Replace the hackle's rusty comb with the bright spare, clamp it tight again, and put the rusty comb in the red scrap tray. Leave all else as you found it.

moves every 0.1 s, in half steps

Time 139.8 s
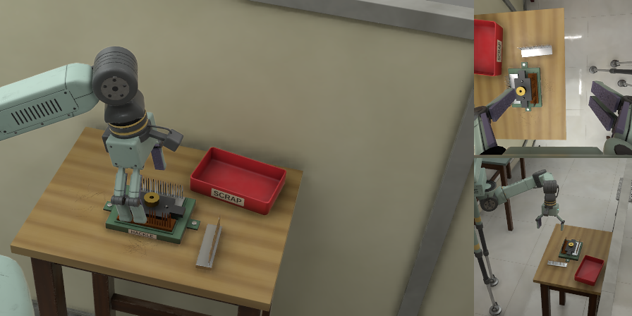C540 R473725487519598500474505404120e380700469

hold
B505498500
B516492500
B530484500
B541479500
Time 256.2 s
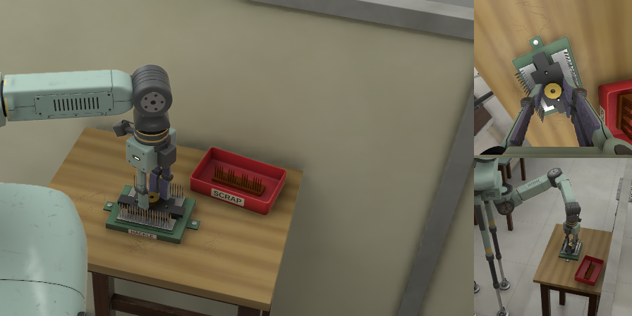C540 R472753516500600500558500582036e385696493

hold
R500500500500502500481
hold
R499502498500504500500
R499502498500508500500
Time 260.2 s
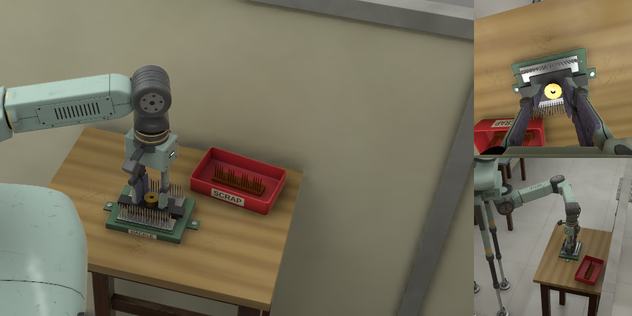C540 R472753516500600500410500543042e385707496

hold
R500500500
hold
hold
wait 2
R500498500
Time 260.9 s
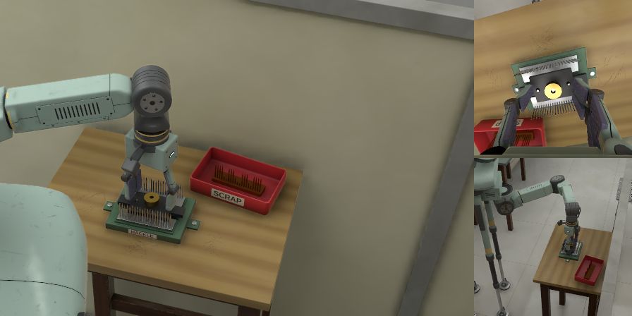C540 R472753516500600500410500544070e385707496

R499494498502500499500
R498484497505500497500
R494462490512500493500
R490438485521500489500
R487422480530500483500
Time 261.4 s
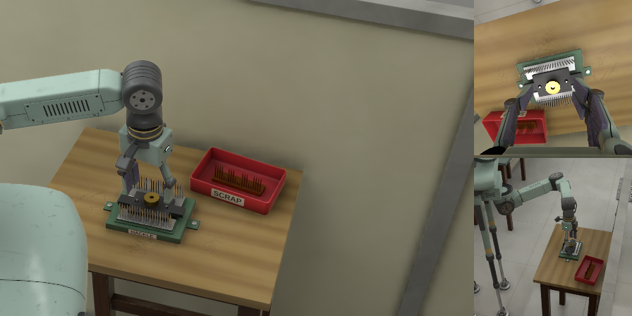C540 R471745514505599509410501544070e380703493

R488422477531500482500
R489438479525500484500
R492458484520500487500
R495478492512500493500
hold
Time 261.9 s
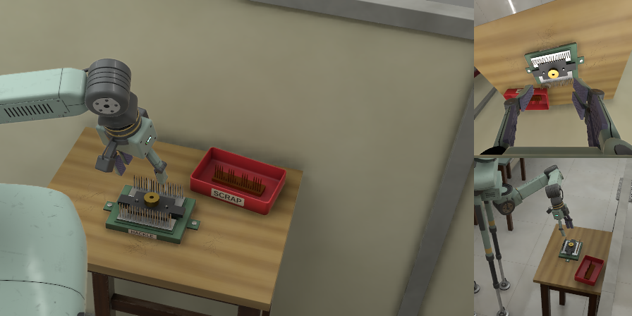C540 R468730509518593531410503544070e370698487

hold
hold
hold
hold
hold
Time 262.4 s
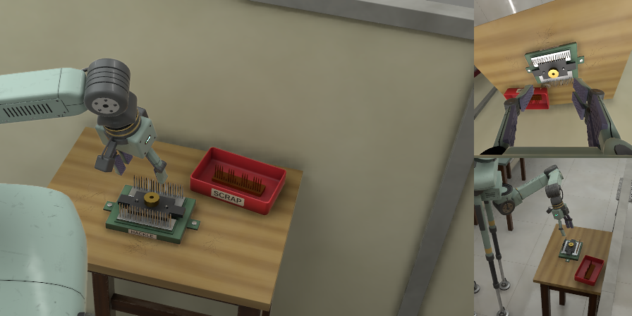C540 R468730509518594531410503544070e370698487

hold
hold
hold
hold
hold
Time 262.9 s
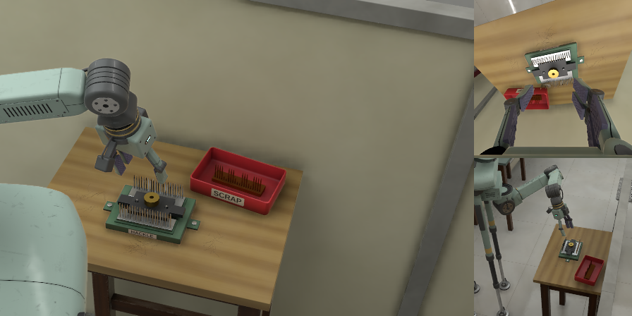C540 R468730509518594530410503544070e370698487

done
